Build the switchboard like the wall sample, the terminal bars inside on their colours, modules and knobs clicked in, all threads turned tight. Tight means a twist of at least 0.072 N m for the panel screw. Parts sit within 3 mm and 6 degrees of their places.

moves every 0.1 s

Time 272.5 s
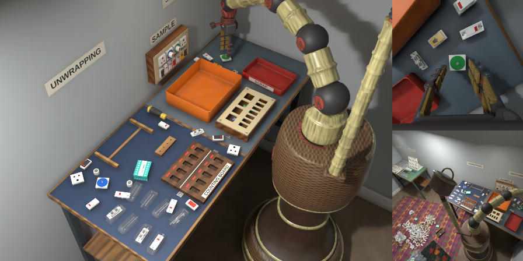C549 R540856698500600499469501595055e582732618

R500506498
R500515497500501500500
R500521497
R500518499
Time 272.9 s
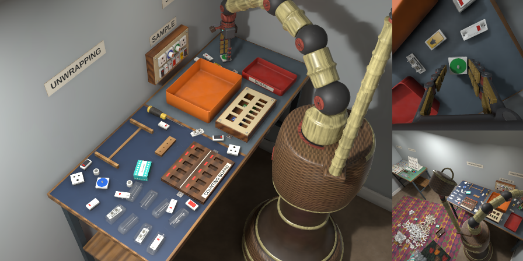C549 R540862698501600499470501595055e581736619

R500510499
hold
hold
hold
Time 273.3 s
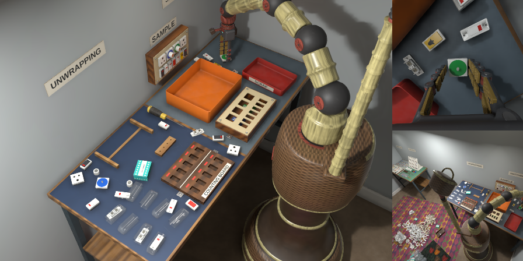C549 R540864698500600499470501595055e580737620

hold
R501499499501500500460
R501499499501500500460
R500498499500500501460
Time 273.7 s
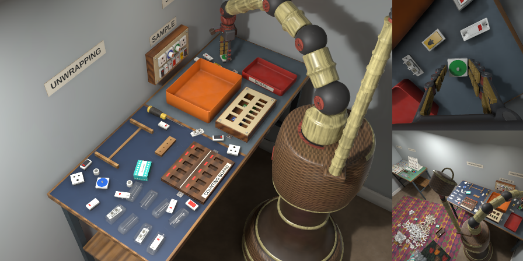C549 R540864698500600500470500595055e580737619

hold
R501498499500500500500
hold
hold
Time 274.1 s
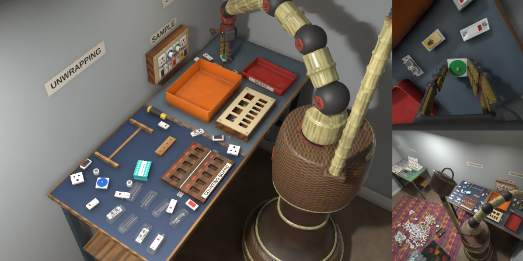C549 R540864698500600500470500595048e580737620

R500497499500500500460
R501497499500500500490
R501497499500500500490
R501498498500500500490
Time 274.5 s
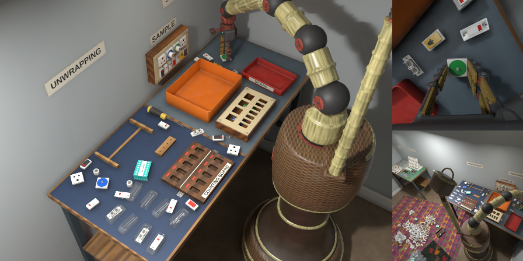C549 R540864698500600500470501595047e580737620

hold
R500492499
R501476499
R501457498501498501500
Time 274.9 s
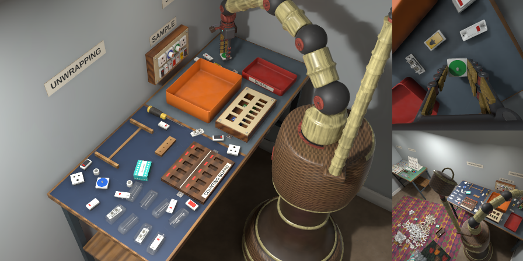C549 R539859698500600500469500595047e581735619

R502441495500495500500
R503439485500491500500
R506452466499489500500
R509470447499488500500
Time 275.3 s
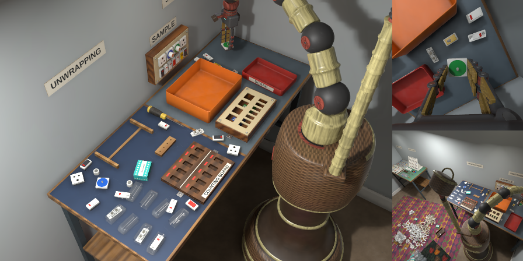C549 R541839689499600500458500591047e584719610

R512486436499489499500
R513494433500489499500
R513500432499488499500
R512500433499488500500
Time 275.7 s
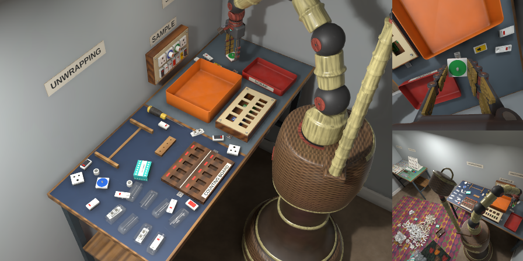C549 R546837663500600501444499583047e589704594

R512500432498488500500
R512499432499488500500
R512499432499488500500
R513499432499489499500
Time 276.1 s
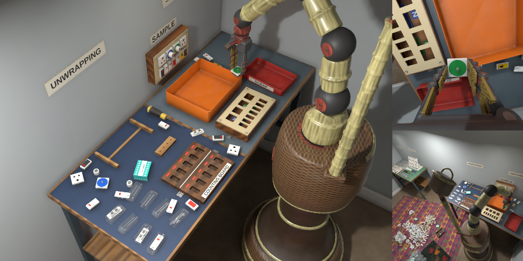C549 R551837636500600501431499572047e594694578

R513500432499489499500
R512503434499488500500
R511512437499488500500
R509523449499490500500
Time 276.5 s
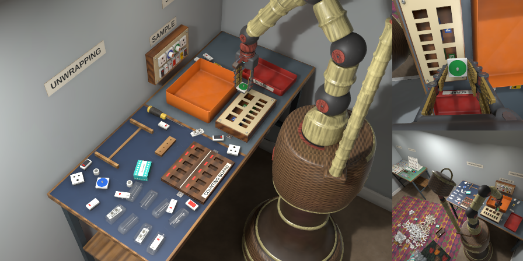C549 R556841611500600501420499560047e598688564

R506532470499493500500
R502531488
R501519498499499500500
hold
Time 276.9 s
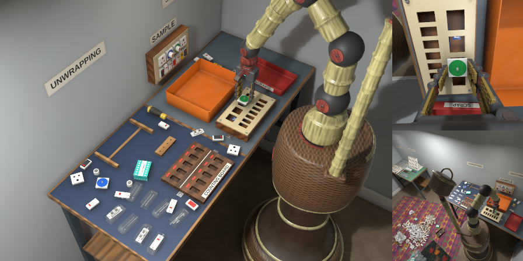C549 R556851606500600500417500556047e594692566

hold
hold
R500501499500499500500
R499505499
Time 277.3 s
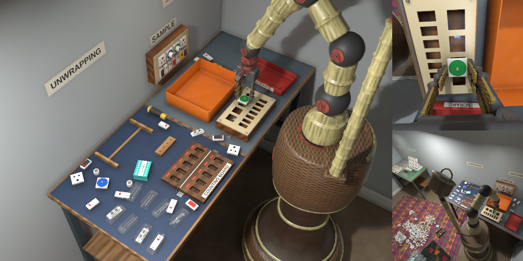C549 R557851606500600500417500556047e594692567

R499506499
R500504499
R501503499
R501503499
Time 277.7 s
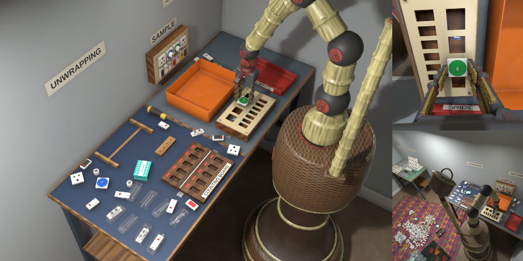C549 R556854606500600500417500556047e592694568

hold
hold
hold
R501501499
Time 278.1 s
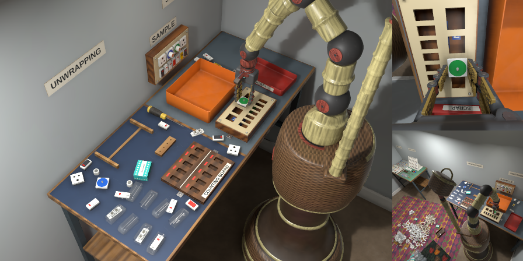C549 R556854606500600500417500556047e592694568

R501503499
R501505499
R501505499
R501505499
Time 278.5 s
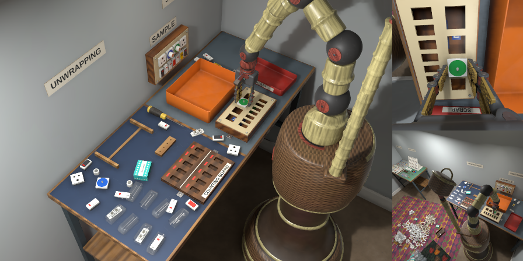C549 R556856606500600500417500556047e591696570

R501506498
R501509498
R501511498
R501511498
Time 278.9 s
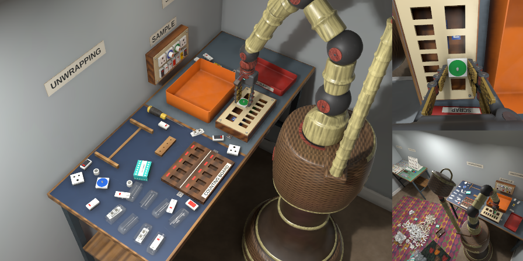C549 R556857606500600500417500556047e590696570

hold
R501504498
R501499498
R501497498
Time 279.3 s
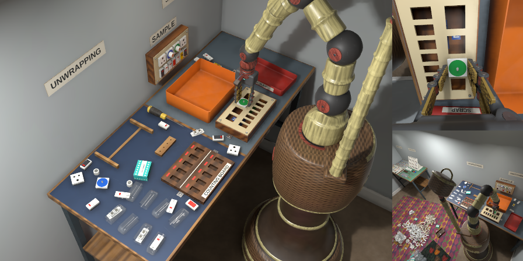C549 R556857606500600500417500556047e590696570

hold
hold
R501497498500500500510
R501497498500500500509
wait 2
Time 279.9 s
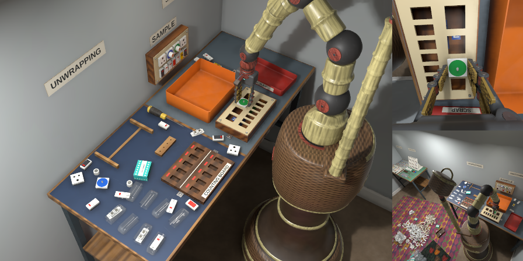C549 R556857606500600500417500556047e591696570

hold
hold
R500496500
R500481500
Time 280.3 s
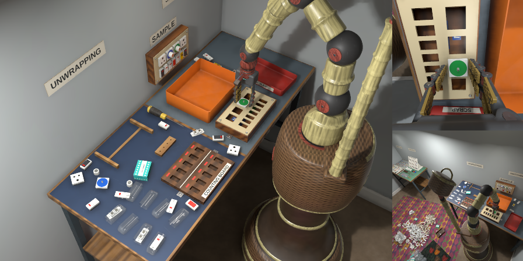C549 R556856606500600500417500556056e591695569

R500465497500497500500
R497459482500483501500
R493465465500469500500
R489480451500460500500
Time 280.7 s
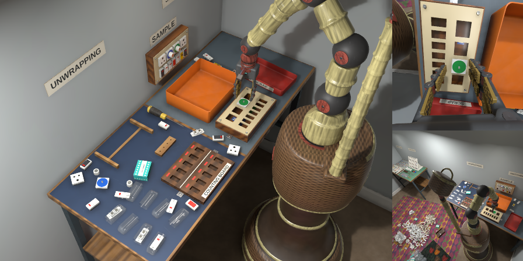C549 R555843600500600500407500537056e598687559

R487492445500457500500
R487500442499456499500
R487500442499457500500
R487501442499457500500
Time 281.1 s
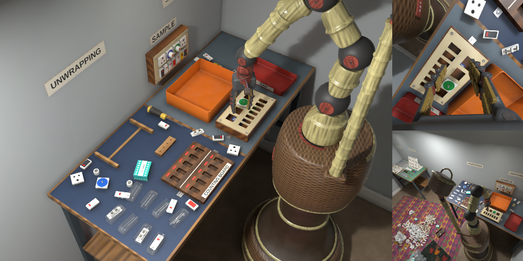C549 R549841578501600501402501479056e600685548

R488500441499457500500
R488500441499456500500
R487502442498456500500
R488510446498456500500
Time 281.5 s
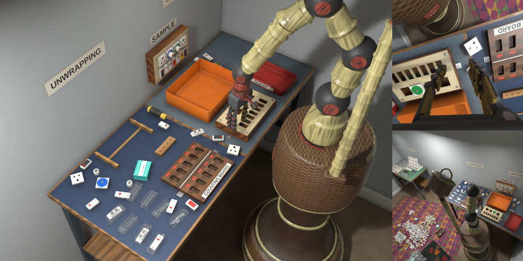C549 R544841554501600502431502428056e599684539

R489520452498459500500
R494532468498469501500
R498536485498480501500
R502526497498490500500
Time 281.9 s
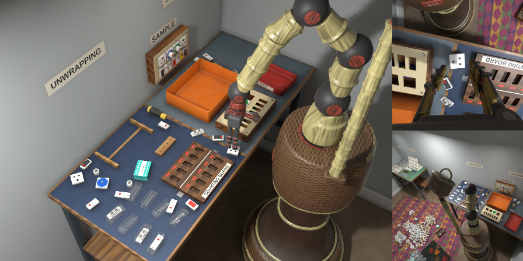C549 R541853541501600501469501405056e588690536

hold
hold
R502498500500500501500
hold
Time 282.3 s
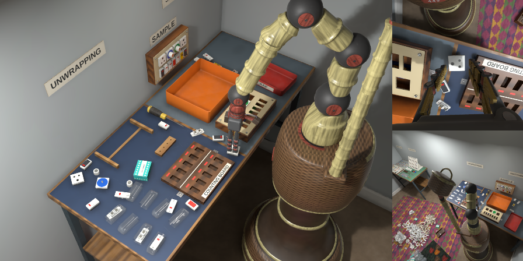C549 R541855541500600500472500404056e585691536

hold
hold
hold
hold
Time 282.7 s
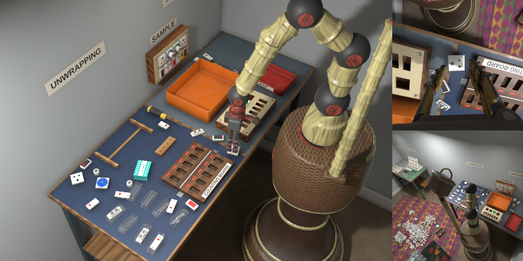C549 R541855541500600500472500404056e585691536

R501499502
R501499503
R501499502
hold
hold
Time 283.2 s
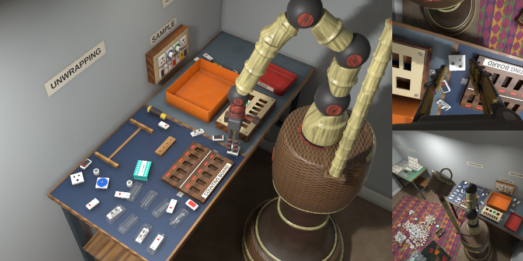C549 R541855541500600500472500404056e585691537

R502508501500501500500
R503518501
R503522501500501500500
R501517501
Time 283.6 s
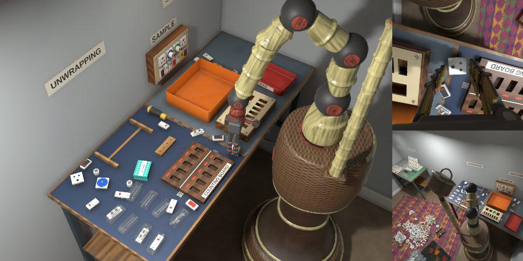C549 R542861541501600500471500404056e580695537

R501508500
R502502500
hold
hold
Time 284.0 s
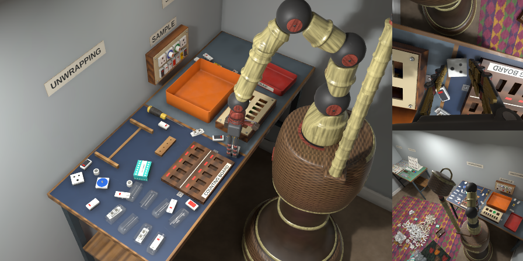C549 R542864541500600500471500404056e578697537

hold
R501499501500500500460
R501499501500500500460
R501498501500500500460
hold
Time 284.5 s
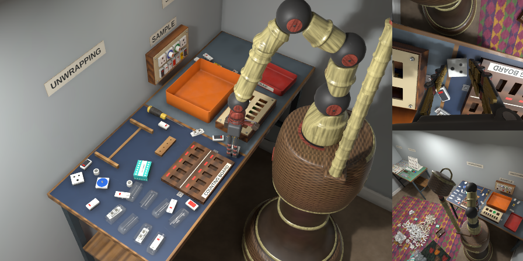C549 R542864541500600500471500404056e578697537

hold
R501499500500500500460
R501499500500500500490
R501499500500500501490
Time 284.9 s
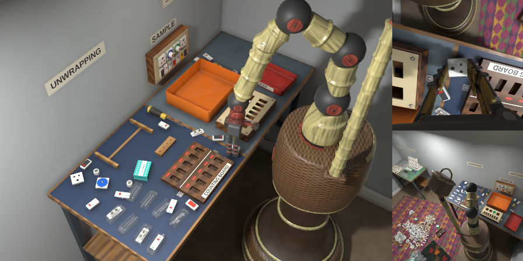C549 R542864541501600501471501404047e578697537

R501499501499500501490
hold
R501490501
R501474500
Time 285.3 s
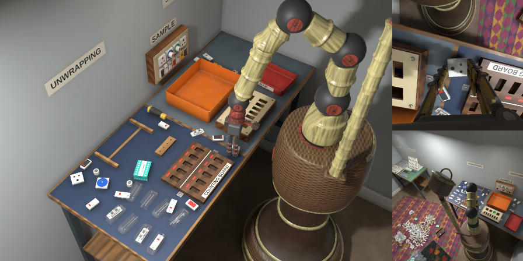C549 R542863541500600500471500404047e579696537

R502455502500495500500
R503442505500487500500
R507443518500479499500
R512456536501476499500
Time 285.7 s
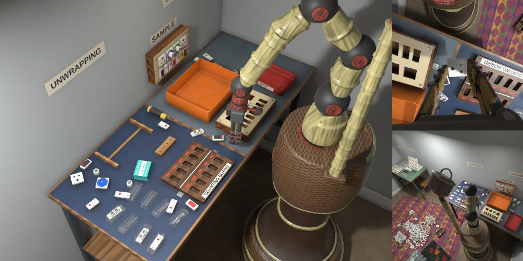C549 R542843544499600500486500401047e597685536

R517475554501475499500
R519490563501474499500
R520497566501474499500
R521500566502474499500
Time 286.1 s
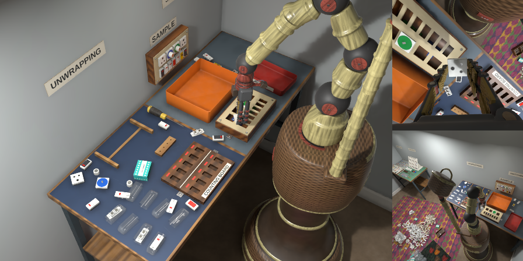C549 R549837566499600498521499402047e604682542

R522500566502474500500
R523500566502474500500
R523500566502474499500
R522501566502474499500
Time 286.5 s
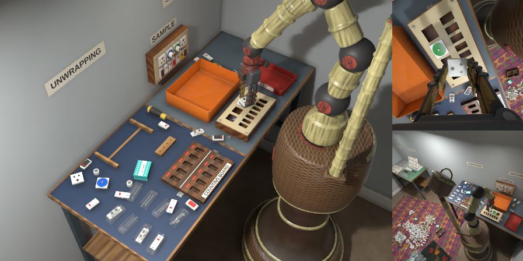C549 R557837592499600499554499416047e604684552

R521506564502475499500
R519515560502475499500
R515526545502478499500
R509534525501485500500
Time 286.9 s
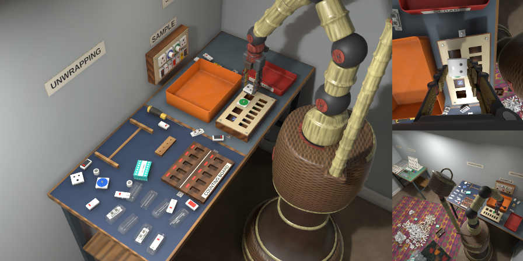C549 R564843615500600499579499438047e601689567

R504530508501493500500
R502516500
hold
hold
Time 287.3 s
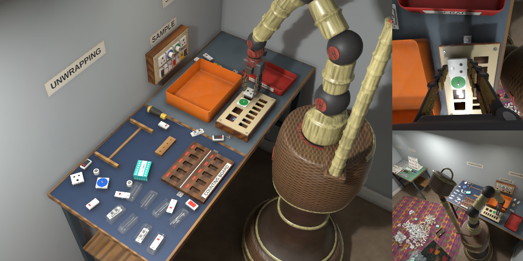C549 R564851617500600500582500443047e597693572

R501499499
hold
hold
R500499498
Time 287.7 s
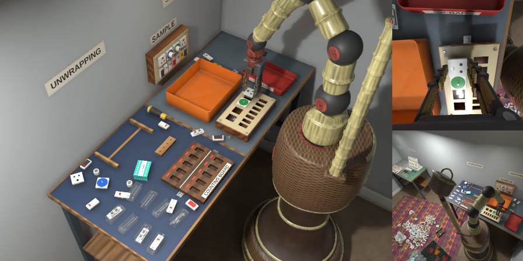C549 R564851618500600500582500443047e597693573

hold
hold
R500498499
hold
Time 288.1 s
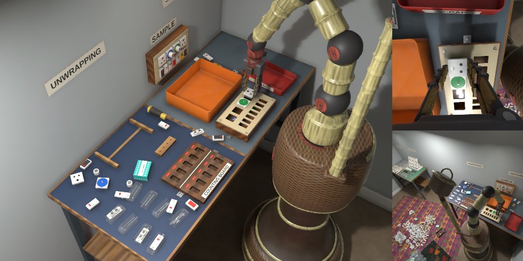C549 R564851617500600500582500443047e597693572

hold
R500501499501499500500
R499503498
R500504498
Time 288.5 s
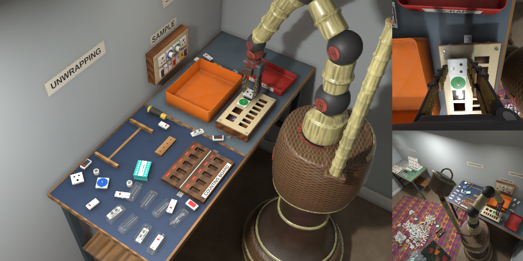C549 R564852617500600500583500444047e596694573

R500503499
R501503499
R501503499
hold
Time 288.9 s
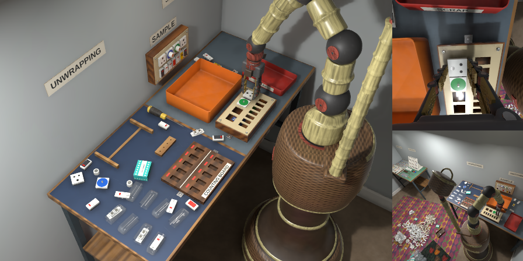C549 R564854617500600500583500444047e596695574

hold
R500498499
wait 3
R501498499
hold
hold
R501500499
R501503499
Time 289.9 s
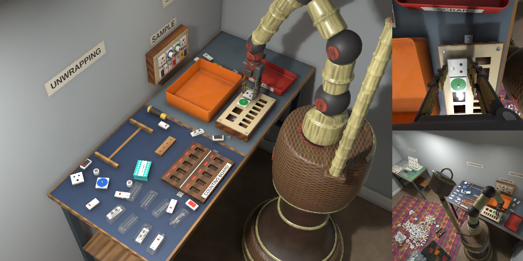C549 R564854617500600500583500444047e595695574

R501505498
R501505498
R501505498
R501507498
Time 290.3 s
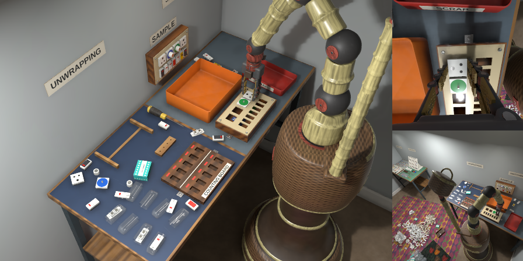C549 R564856617500600501583500444047e595696575

R501510498
R502512498
hold
hold
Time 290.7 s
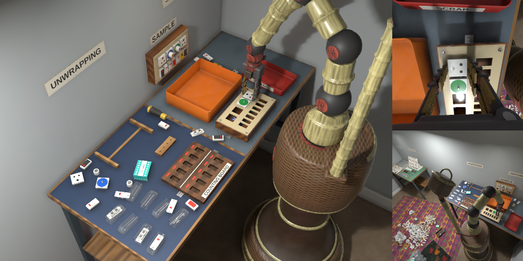C549 R564856617500600501583500444047e594697576

R501505498
R501499498
R501498498
hold
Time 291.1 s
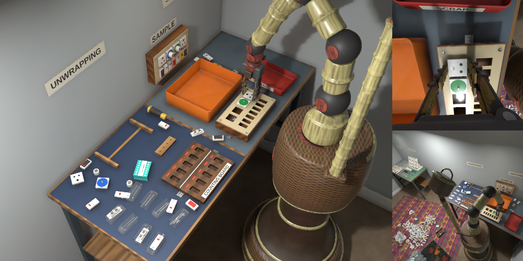C549 R564856617500600500583500444047e595696575

hold
R501498498500500500510
R501498498500500500509
hold
hold
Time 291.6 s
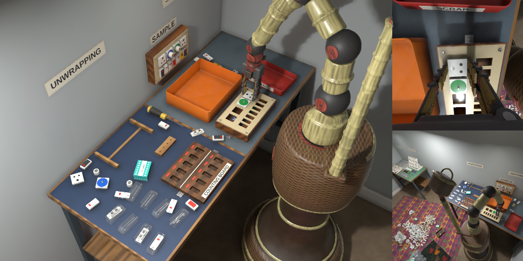C549 R564856617500600500583500444048e595696575

hold
hold
R501490500
R500475500
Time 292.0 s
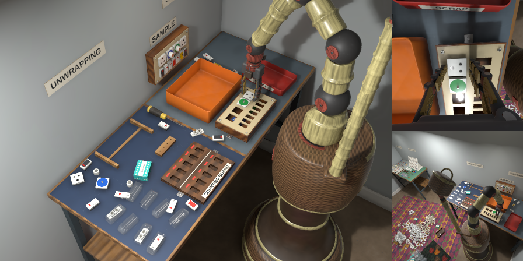C549 R564855617500600500583500444056e595696575

R495463492500497500500
R487460478500492500500
R478470463500488500500
R470484454500486500500
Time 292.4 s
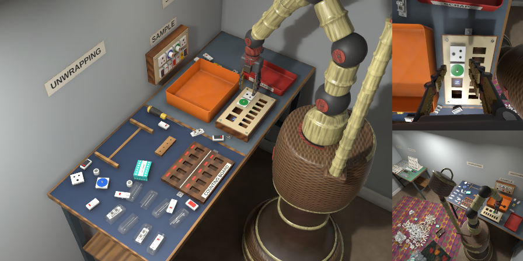C549 R559841610500600501588501452056e600688563

R466497447499485499500
R464501445499484500500
R465501445499484500500
R466501445499485501500
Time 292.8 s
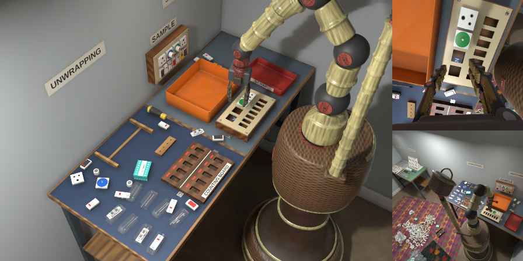C549 R545841589501600502596500471056e595687554

R465500445498485501500
R465501445498485501500
R466507448499485501500
R470518452499485501500
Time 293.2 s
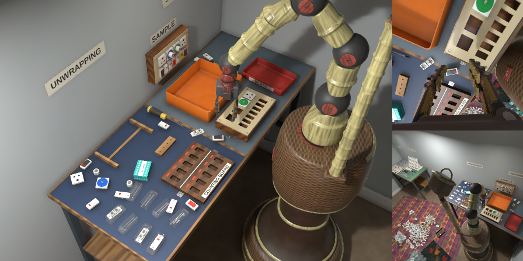C549 R532842568501600502600500491056e589688546

R478528464498487501500
R488534481498492501500
R497529494499496501500
R502516500
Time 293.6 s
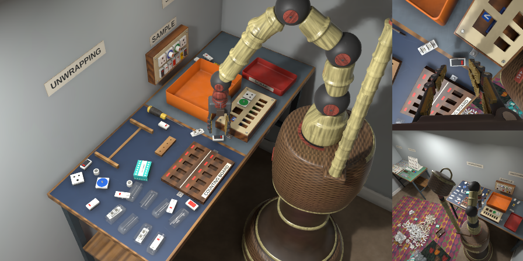C549 R525854558501600501600499504056e577695545

hold
hold
R501499500
hold
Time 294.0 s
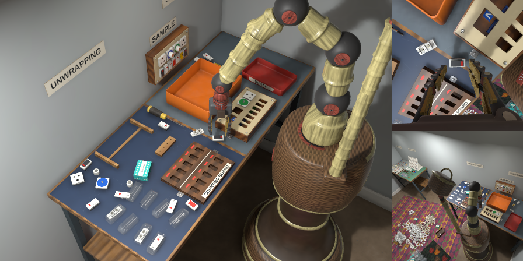C549 R526855558500600501600500505056e576695545

hold
R501499501
R501499502
hold
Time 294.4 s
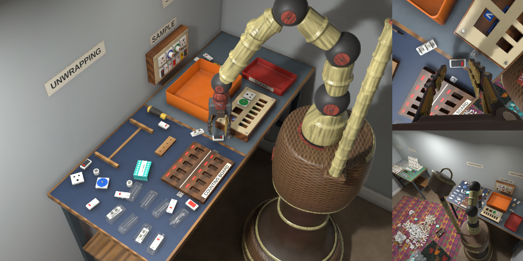C549 R525855558500600501600500505056e576695545

hold
hold
R501509500
R501518500499501500500
R502522500
